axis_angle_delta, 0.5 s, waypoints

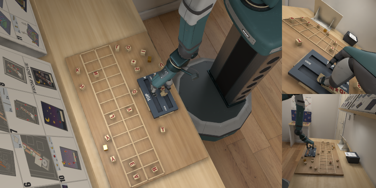R 465 109 63, 0 16 -99, 100 0 0, 20, tips 15 22 125, 15 70 126, 6 44 74. Base. Camera 753 526 1206, -17 -35 -92, -92 38 2

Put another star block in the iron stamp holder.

position: 0.8 0.0 0.5; gripper: 0.3; thumb: 0.1 0.6 -0.1; index: 0.0 0.0 0.0; middle: 0.0 0.0 0.0
base: 0.0 0.0 0.0
